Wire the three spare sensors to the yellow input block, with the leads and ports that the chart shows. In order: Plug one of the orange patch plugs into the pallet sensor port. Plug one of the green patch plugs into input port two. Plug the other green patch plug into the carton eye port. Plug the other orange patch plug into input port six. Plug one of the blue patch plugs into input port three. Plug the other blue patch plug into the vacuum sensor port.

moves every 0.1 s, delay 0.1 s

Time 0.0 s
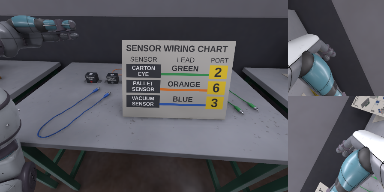C539 R621520306433498574573510567119t521486652i530630654m506630655e617632233 L441516355588500548546474415119t521513652i530370654m506370654e386621281 E506540

hold
R502498504497499497500 L495503499500501504500
R505495511493497493500 L488508496500503509500
R508492521488494487500 L480512494499506517500
R510491531483492481500e561443493 L475514493498509524500
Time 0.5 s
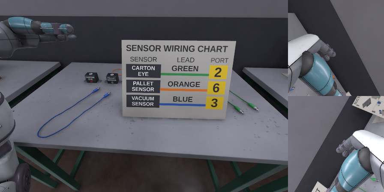C539 R623520309431507572572510569119t521486652i530630654m506630655e622628232 L438518354589507545546478414119t521514652i530370654m506370654e382620279 E506540

R510491533481491478500e564431492 L480508494497513528500
R509492529481490477500e558428491 L490499497495516529500
R508494522485492481500 L503490502493518525500
R508495516490495487500 L512482505492520518500e465430518
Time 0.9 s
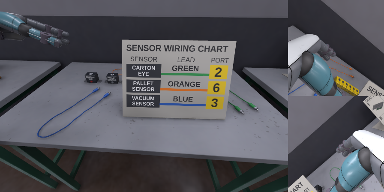C539 R626518321430548553563508577119t521486652i530630654m506630655e651596228 L433521352585547524532489406119t521514652i530370654m506370654e360598278 E506540

R507497512494497492500 L518479507491522513500e468428514
R504497507497498496500 L516478508492524507500e480438516
L514478508492526502500
L510481508493523498500
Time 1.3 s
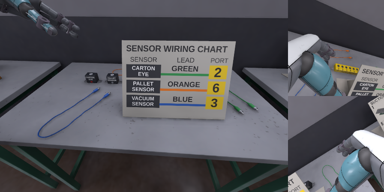C539 R628517324431556547561508579119t521486652i530630654m506630655e655588227 L438515353581558494506482402119t521514652i530370654m506370654e351577283 E506540

L506484507496517498500
L502491503498509498500
hold
hold
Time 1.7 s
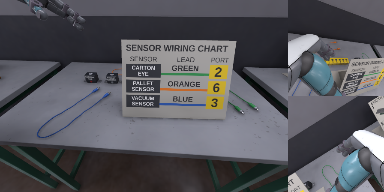C539 R628517324432555547561508579119t521486652i530630654m506630655e655588227 L440509354579556474485476404119t521514652i530370654m506370654e357571293 E506540

R500500500
hold
hold
L501500501
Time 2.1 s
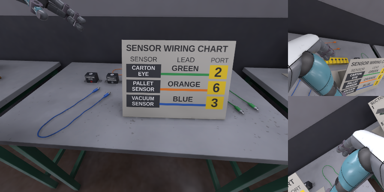C539 R628517324432555547561508579119t521486652i530630654m506630655e655588227 L440509354579555474485476404119t521514652i530370654m506370654e357571293 E506540

R500500500
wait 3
B501501500
B504505498
B508510496
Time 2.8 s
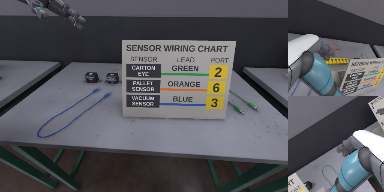C539 R628517325432555547561508579119t521486652i530630654m506630655e655588227 L441509354579555474485476404119t521514652i530370654m506370654e357571294 E506540

B513517494
L498502502 B517522493
L498502502500500500500 B521527492
B524531490
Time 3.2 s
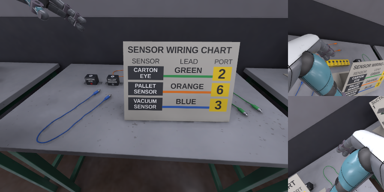C539 R628517324431555547561508579119t521486652i530630654m506630655e654588227 L441509354579556474485476404119t521514652i530370654m506370654e357571294 E506540

B527534489
B529536488
B530537487
B530538487
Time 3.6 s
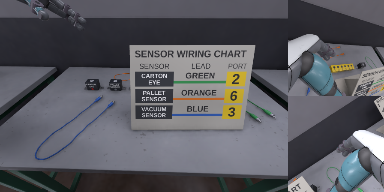C539 R628517324432555547561508579119t521486652i530630654m506630655e655588227 L441509354579556474485476404119t521514652i530370654m506370654e357571294 E506540

B529537488
B528535489
B526532489
B523529490
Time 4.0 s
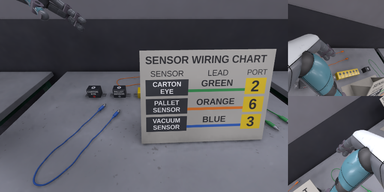C539 R628517324432555547561508579119t521486652i530630654m506630655e655588227 L441509354579556474485476404119t521514652i530370654m506370654e358571293 E506540

B519524492
B514519494
B510513496
B506507497
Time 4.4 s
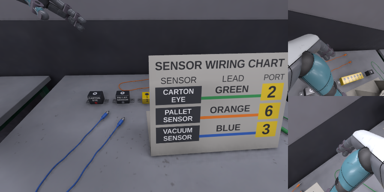C539 R628517324432556547561508579119t521486652i530630654m506630655e655588226 L441509354579556474485476404119t521514652i530370654m506370654e358571293 E506540

hold
hold
hold
hold
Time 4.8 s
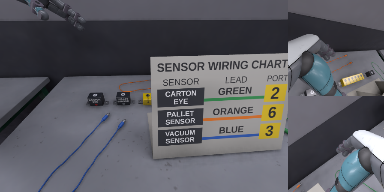C539 R628517324432555547561508579119t521486652i530630654m506630655e655588227 L441509354579556474485476404119t521514652i530370654m506370654e357571293 E506540

hold
hold
hold
hold
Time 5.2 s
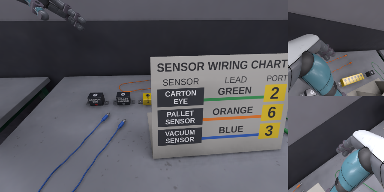C539 R628517324432555547561508579119t521486652i530630654m506630655e655588227 L441509354579556474485476404119t521514652i530370654m506370654e357571293 E506540

hold
Li499500500m500508500
Li496500500m500539493
Li493500499m501567467
Li493500499m502563446
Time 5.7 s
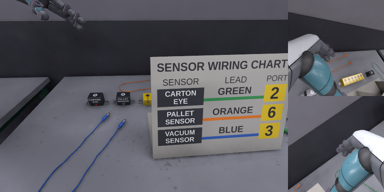C539 R628517324432555547561508579119t521486652i530630654m506630655e655588227 L441509354579556474485476404110t521514652i527371653m506395652e357571293 E506540

Lm502535452
Lm501511473
Lm501504490
Lm501501494
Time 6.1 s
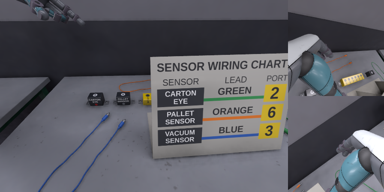C539 R628517324432555547561508579119t521486652i530630654m506630655e655588227 L441509354579556474485476404086t521514652i522371653m508445599e357571293 E506540

hold
hold
L508502503496496501500t500499500i500505501
L518503507491492503500t500496501i500511502
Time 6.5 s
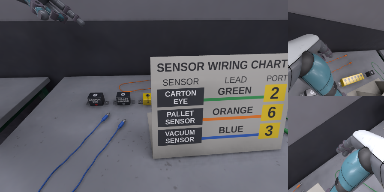C539 R628517324432555547561508579119t521486652i530630654m506630655e655588227 L441509354579556474485476404085t521514652i522371653m509446594e357571293 E506540

L534505513487489505500t500493502i500513502e505476515
L546508518485487507500t500491501i500513501e509468521
L554511522485486507500t500489500i500512500e522472530
L558511523486486508500t500489500i500511500e527468533
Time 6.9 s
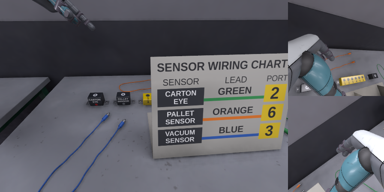C539 R628517325432556547561508579119t521486652i530630654m506630655e655588227 L453511359579556476500460408072t522507654i522384655m509446593e360563299 E506540

L560513523487486508500t500490500i500511495e527464531
L559514521488487509500t500490500i501511489e528461529
L558516520490487510500t500490499i502510484e533461529
L558518520492488511500t500490493i502509485e537462528
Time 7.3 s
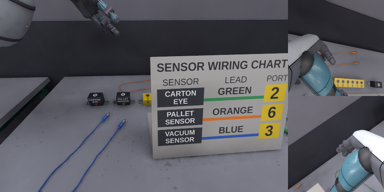C539 R628517325432556547561508579119t521486652i530630654m506630655e655588227 L477517368576561478522444420050t522494654i522401650m509446593e371549312 E506540

L557522520495489511500t501490486i502509491e536462524
L555527520498490512500t502490482i502509496e540471523
L549534521503491512500t502491486
L544541521508492512500t501491492i501505500
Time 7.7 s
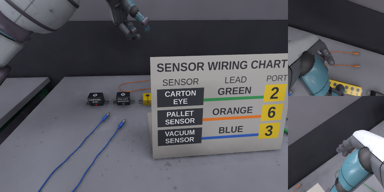C539 R628517325432556547561508579119t521486652i530630654m506630655e655588227 L499527377569570483542442430031t523480641i525412635m509446593e387535323 E506540

L536548523513494511500t500490497
L528552524516495510500t500500502i500502500m500500499e521512509
L519557524517496508500t501496499i501507497m500500497e510518504
L513559524518497506500t500499500i499500500m499500500e504524501
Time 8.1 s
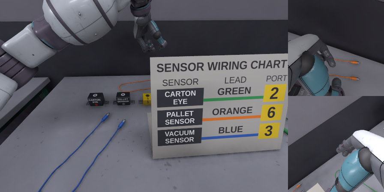C539 R628517325432555547561508579119t521486652i530630654m506630655e655588227 L515548388556583503557463427019t524471634i526418635m509446593e401538329 E506540

L510560524518497505500t500495499i500498501m500500501e503527500
L508561523518497504500t500495498i500502500m500500499e503532499
L507558520517498504500t500498500i500498501m500500501e504538498
L506555517515498503500e504537497
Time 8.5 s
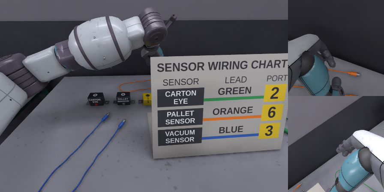C539 R628517324432555547561508579119t521486652i530630654m506630655e655588227 L518569397550584522562483423015t524467633i526418635m509446593e402547329 E506540

L505544512512498502500m500500501e504529497
L505532507509499501500e503520497
L503517503e501511498
hold
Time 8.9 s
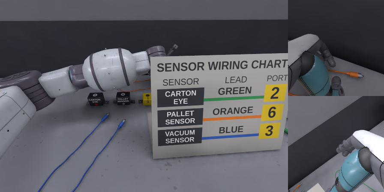C539 R628517324432555547561508579119t521486652i530630654m506630655e655588227 L520587403546581536563499423015t524467633i526417636m509446593e404558328 E506540

hold
hold
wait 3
L499500500
hold
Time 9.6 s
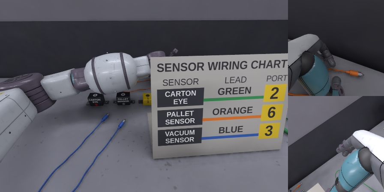C539 R628517325432555547561508579119t521486652i530630654m506630655e655588227 L521589404546580538563500423015t524467633i526417636m509446593e404559328 E506540

hold
hold
L508500507501497500500
L517500514501493500500
L524502518500488500500
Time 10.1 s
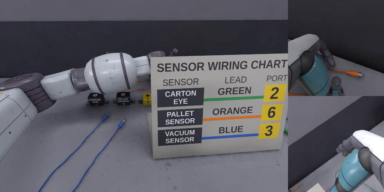C539 R628517325432555547561508579119t521486652i530630654m506630655e655588227 L521589405546580539564500424015t524467633i526417636m509446593e405560329 E506540

L525504519500484500500e549499513
L519510515500488500500
L511514509500494501500
L503515505
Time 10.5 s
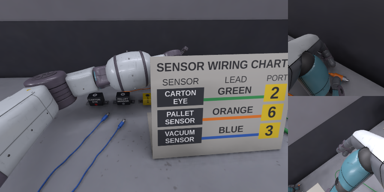C539 R628517324432556547561508579119t521486652i530630654m506630655e655588227 L530590412539580546577499436015t524467633i526417636m509446593e422560333 E506540

L501512502
L501507500
Lt499500500
L501506500500500500500t499497500i500503500
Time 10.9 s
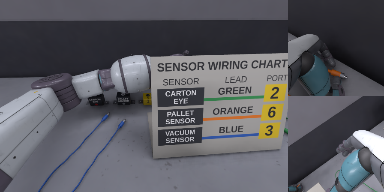C539 R628517324432555547561508579119t521486652i530630654m506630655e655588227 L531594413538580546578500437014t525466633i526417635m509446593e425562333 E506540

Lt499495500i500505500
hold
Li500504501
Li500504501
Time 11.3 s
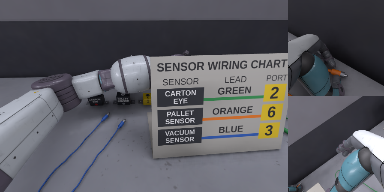C539 R628517324432555547561508579119t521486652i530630654m506630655e655588227 L531594413538580547578500437009t526463633i526421635m509446593e425562333 E506540

Li500504501
Lt498498500i500504500
Lt498497500i500500501
Lt498501500i500501500
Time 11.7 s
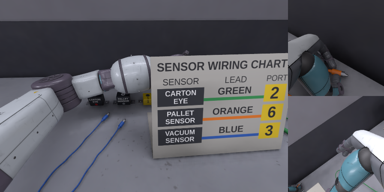C539 R628517324432555547561508579119t521486652i530630654m506630655e655588227 L531594413537580547578500437006t526461633i527424635m509446593e425562333 E506540

Lt499499499i501503499m500500499
Lt499497499i501505498m500501496
Lt499495499i501505498
Li500504499m500500496
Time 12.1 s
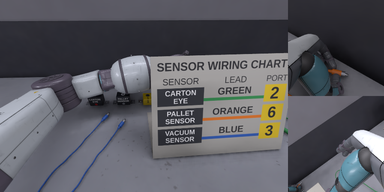C539 R628517324432555547561508579119t521486652i530630654m506630655e655588227 L531595413538580547578500437004t526461632i527426634m509446591e425562333 E506540

Li500503499m500500496
L499502501t498496500m500500496
L499497501i500503499m500500496
L499493501m500500496
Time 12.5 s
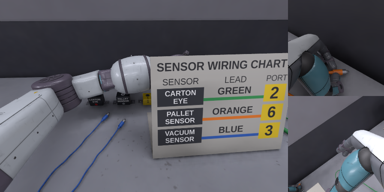C539 R628517324432555547561508579119t521486652i530630654m506630655e655588227 L531595413538580546578500437001t526459632i527429634m509446586e424563333 E506540

L499489500t500495498i501504499m500500496e499492501
L499485498t500497499i500503500m500500496e498490501
L498482497t500498499i500501500m500499498e497491501
L498482497i500501500m500499500e497492501
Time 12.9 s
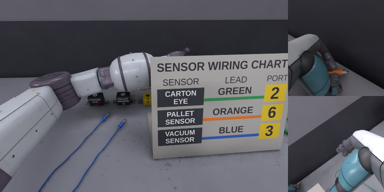C539 R628517324432555547561508579119t521486652i530630654m506630655e655588227 L531591413538580546578500437000t525458633i527429634m509446581e424560333 E506540

L498482498m500499502e499489502
L499485498m500500503
hold
hold
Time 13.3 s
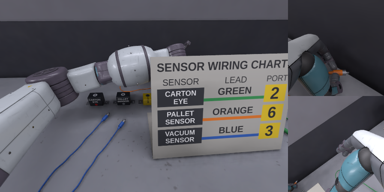C539 R628517324432555547561508579119t521486652i530630654m506630655e655588227 L530584412538580547578500437001t524458633i527429635m509445582e423556334 E506540

hold
L497488499502505503500t501497499i500503499
L493476498505511505500m500499499
L484464495509518508500t501496499i500504499m500499498e461479494
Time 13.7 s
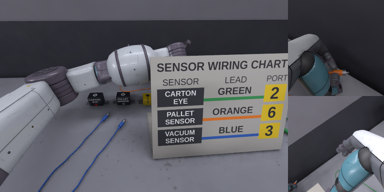C539 R628517324432555547561508579119t521486652i530630654m506630655e655588227 L529582411538580546576502435000t524458633i527429635m509446583e422556333 E506540

L476463492511524510500t501495498i501504498m500499497e448475489
L470463489513527511500t501496499i501503499e435477482
L468466486514528510500t501495498i501504498m500500498e432481476
L468471484514529510500i501505498e432485471
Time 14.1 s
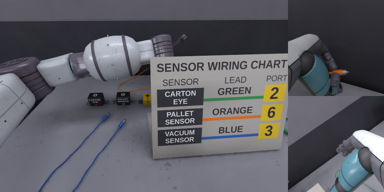C539 R628517325431555547561508579119t521486652i530630654m506630655e655589227 L521567409540579546552522417000t525457633i527429635m509444580e404547330 E506540

L470474483515529510500t501494497m500500499e435487467
L473478482516529509500t501493497i501506497e439491464
L477481481516529508500t501492496i501507496e444493463
L481485480516529507500m500500499e451495464
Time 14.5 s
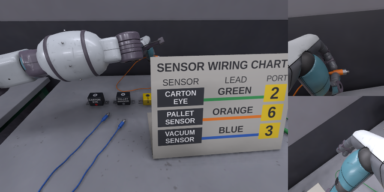C539 R628517325431555547561508579119t521486652i530630654m506630655e655589227 L509555401547575546507549413000t526457633i528430635m509444579e373540314 E506540

L484487480517529507500t501491496i501508497e459495466
L487489480518529507500e464494468
L489491478519528507500e471491472
L491494478520527507500e475489475
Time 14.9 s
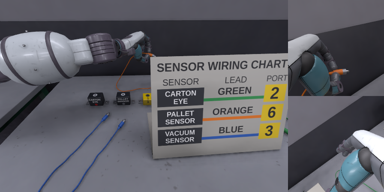C539 R628517324431555547561508579119t521486652i530630654m506630655e655588227 L503550393555571544473565429000t526457633i527430635m509444578e361538304 E506540

L491496477520527507500e481484479
L491498477521526507500e485478482
L490499477521525507500e488475485
Re500499500 L488501476521525508500e491476487
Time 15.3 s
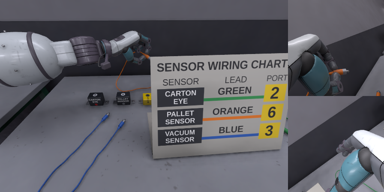C539 R628517324431555547561508579119t521486652i530630654m506630655e655588227 L500548384563565543445576465000t526457633i527430635m509444578e353532295 E506540

L486502476522524509500e491481487
L483503475523524510500e493484489
L480507475522523511500
L476508475522522511500
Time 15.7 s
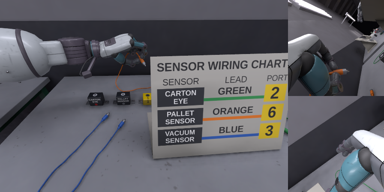C539 R628517324431555547561508579119t521486652i530630654m506630655e655588227 L495548373569559542431572511000t526457633i527430635m509444578e349525290 E506540

L474512475523522512500
L472516476524522513500
L472522477523521514500
L476528481520518513500
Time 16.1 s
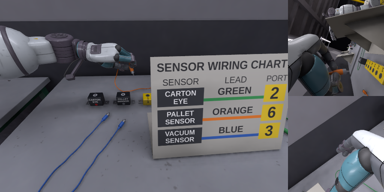C539 R628517324431555547561508579119t521486652i530630654m506630655e655588227 L483554362572556541432545557000t526457633i527430635m509444578e344523283 E506540

L481532486518515512500e498498496
L489531492513512510500e501499502
L495526496509508507500e503499504
L499515499504504504500
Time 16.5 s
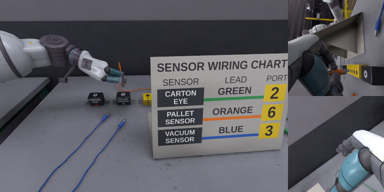C539 R628517325431555547561508579119t521486652i530630654m506630655e655589227 L476565357572557541439522576000t526457633i527430635m509444578e343524281 E506540

Lt501493497i501506497
L500500500
Lt500496498i500503498
hold
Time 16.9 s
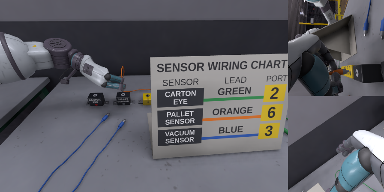C539 R628517325432555547561508579119t521486652i530630654m506630655e655588227 L476569357571558540441517579000t526457633i527430635m509444578e344524282 E506540

L500500500m500500501
L500501500501500501500t501495498i501504498
L500503500504500502500i501505498
L500505501507500503500
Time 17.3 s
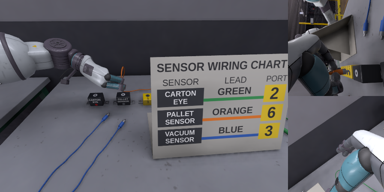C539 R628517325432555547561508579119t521486652i530630654m506630655e655588227 L476569356571558540441516579000t526457633i527430635m509444579e344524282 E506540

L500506501508500503500m500500499
L500506500506500503500
L500507500
L500506500
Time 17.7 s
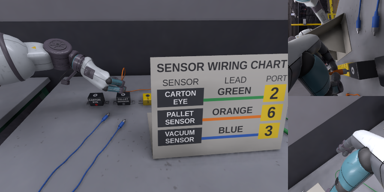C539 R628517325432555547561508579119t521486652i530630654m506630655e655588227 L476571357569557546441506580000t526457633i527430635m509444579e343523282 E506540

L500505500
L500504500
L500504500
L500504500
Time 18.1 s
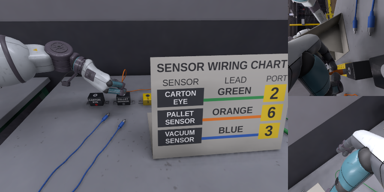C539 R628517325432555547561508579119t521486652i530630654m506630655e655588227 L476574357568557546441506580000t526457633i527430635m509444578e343524282 E506540

Lt501493497i501506497
L500502500t501492497i501507497
Lt501491496i501508496
Lt502490496i502509496
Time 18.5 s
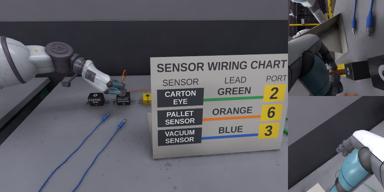C539 R628517325432555547561508579119t521486652i530630654m506630655e655588227 L476574357568557546441506580000t526457633i527430635m509444578e343524282 E506540

Lt502485493i503514492m500500501
Lt503480490i504518489
L500502501t503480489i504519488
L500504501t503479489i504520488
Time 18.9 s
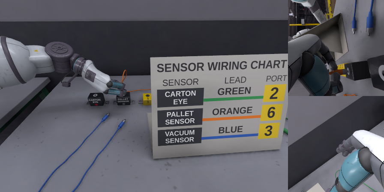C539 R628517325432555547561508579119t521486652i530630654m506630655e655589227 L475574357568557546441506580000t526457633i527430635m509444579e343524282 E506540

L500506500
L500508500m500500499
L500509500
L500511501
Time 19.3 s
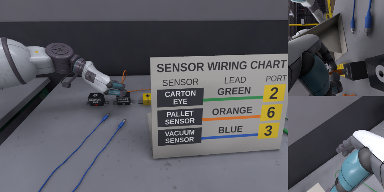C539 R628517325432555547561508579119t521486652i530630654m506630655e655589227 L475575357568557546441506580000t525456633i527429636m509444579e343525282 E506540

L501512501
L501511501
L501509500t503480489
L501509500
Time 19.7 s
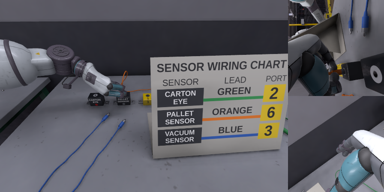C539 R628517325432555547561508579119t521486652i530630654m506630655e655589227 L475577358568557546441506580000t523456633i527429636m509444578e343525283 E506540

L501509500
hold
hold
hold
